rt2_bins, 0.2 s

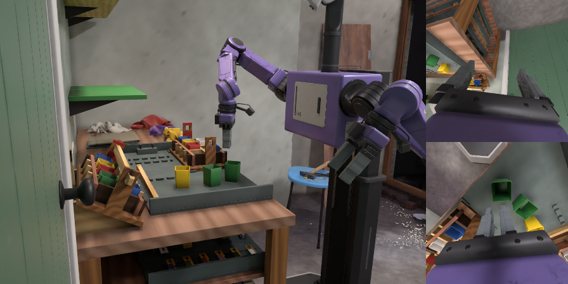R 401 -121 150, -1 -3 -100, 50 86 -3, 18. L 340 446 210, 52 -24 -82, 42 91 0, 94. Base. Camera 920 1124 470, -34 -91 -23, -94 35 1

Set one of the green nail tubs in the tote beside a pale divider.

0 129 149 102 128 129 116 206 128 128 128 128 128 128 0 128 128 128
